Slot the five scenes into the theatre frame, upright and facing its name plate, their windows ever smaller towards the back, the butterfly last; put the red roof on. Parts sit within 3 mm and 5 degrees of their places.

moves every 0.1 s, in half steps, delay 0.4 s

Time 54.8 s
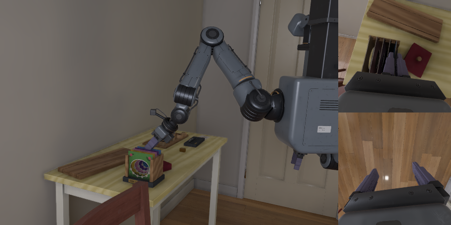C511 R692662709486599503520500598094e698619618 L481602583441576525541502591010e547486603

L513552581500520500540
L511574563502520500528
L509582547502520500500
L506572534502514500500
L504554520
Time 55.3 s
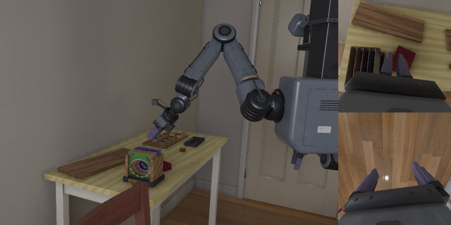C511 R692662709486599503520500598094e698619618 L483597600445577533553501585024e557485608

L501530510
L500512504
L500502500
hold
hold
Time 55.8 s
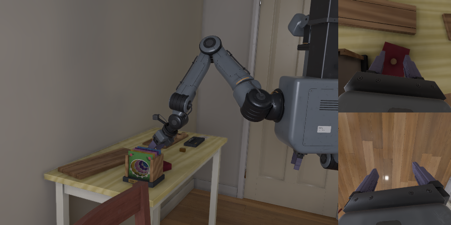C511 R692662709486599503520500598094e698619618 L485616612451576541564500577052e546498614

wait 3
L500518500
L500536500500500500497e474522501
L500536498
L500528500
L500520500
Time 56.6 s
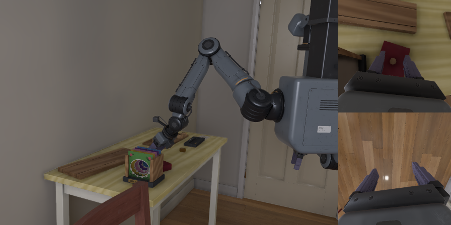C511 R692662709486599503520500598094e698619618 L485617613450576541564500577052e544500615

L500510500500500500481
hold
hold
L500500500500500500470
hold
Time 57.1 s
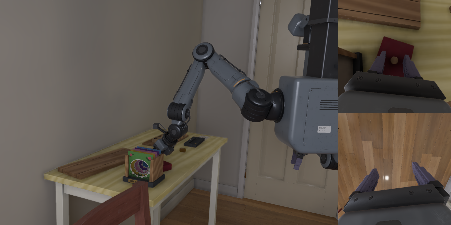C511 R692662709486599503520500598094e698619618 L485625613450576541564500577042e539505615

hold
hold
hold
hold
L500484500
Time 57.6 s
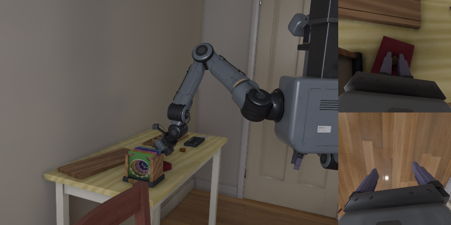C511 R692662709486599503520500598094e698619618 L485625613450576541564500577019e539505615

L500462500
L500430500500496500500
L498406498500490500500
L495396488500482500500e595428486
L493398475500478498500e592436480
L489408451500476500500e570446473
L483426429500476500500e539458466
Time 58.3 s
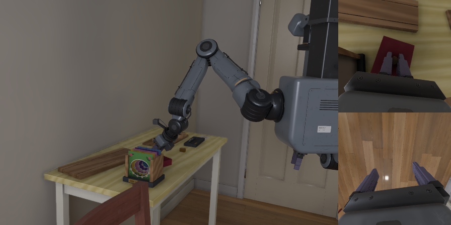C511 R692662709486599503520500598094e698619618 L485614612450576540562500578018e550495615

L478454410500478500500e502472464
L475478398498478500500e472482463
L477494394498478500500e456488460
L477502400500478500500e451492459
L484510425500486500500e456500468
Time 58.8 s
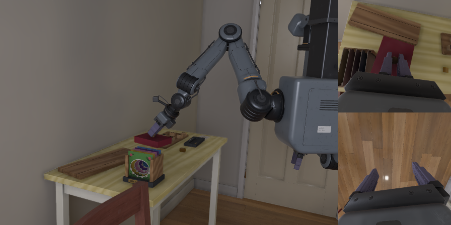C511 R692661709486599503520500598094e698619618 L483591602443577530547499589018e565482608

L489512457e466504479
L496510482e483504490
L500504496e496500498
L500500500500498500500e500500502
hold
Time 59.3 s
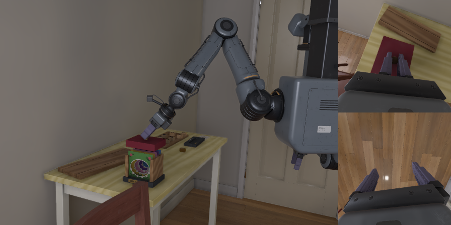C511 R692662709486599503520500598094e698619618 L477589576439577519530500595018e555479598

hold
hold
L500508500
L500518502
L500524502500500502500
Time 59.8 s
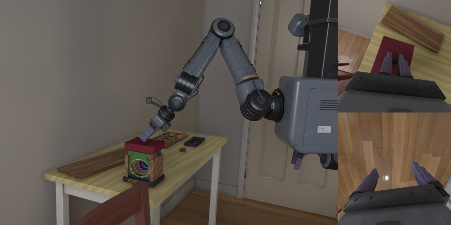C511 R692662709486599503520500598094e698619618 L476591574439577518529500596018e552480596

L500524500
L500522498
L500518500
L500516500
L500514500
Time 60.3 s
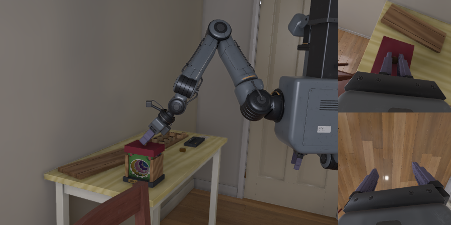C511 R692662709486599503520500598094e698619618 L476595574438576518529500596018e549481597

L500508500
hold
hold
L500500500500500500531
hold
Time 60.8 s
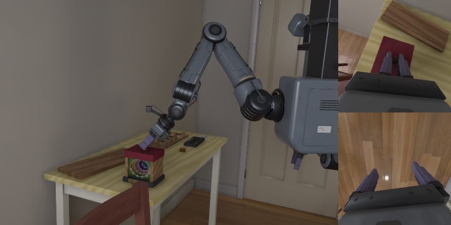C511 R692662709486599503520500598094e698619618 L476599574438576518529500596018e545484597

hold
hold
hold
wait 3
L500498500
L500488500
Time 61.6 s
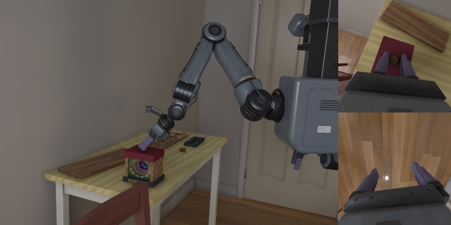C511 R692662709486599503520500598094e698619618 L476599574438576518529500596041e544484597

L500474500
L500454500e544474499
L500434500e560468498
L500426500e568468499
L500428500e564474499
L500446500e546484499
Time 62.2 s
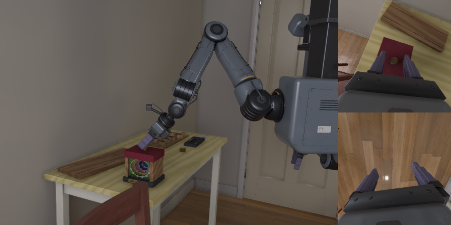C511 R692662709486599503520500598094e698619618 L476596574438576519529500596049e547483597

L500466500e528490499
L498484500
hold
hold
hold
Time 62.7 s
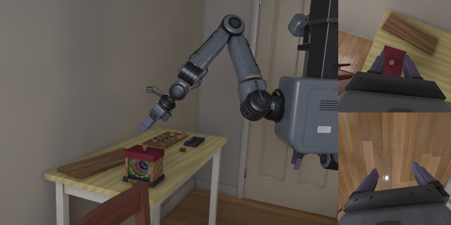C511 R692662709486599503520500598094e698619618 L476579574438576518529500596049e563476596

hold
hold
hold
hold
hold
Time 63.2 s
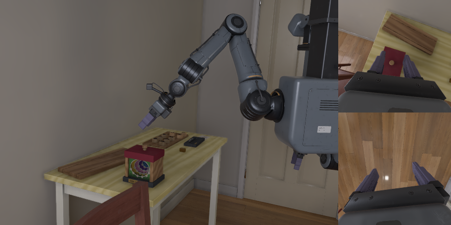C511 R692662709486599503520500598094e698619618 L476577574438576518529500596049e564475596

hold
hold
hold
hold
hold
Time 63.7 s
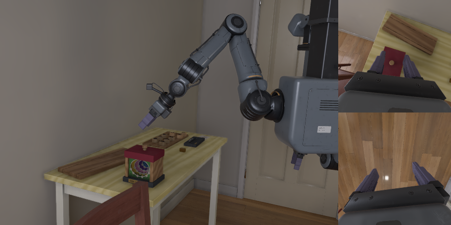C511 R692662709486599503520500598094e698619618 L476577574438576518529500596049e564475596

done
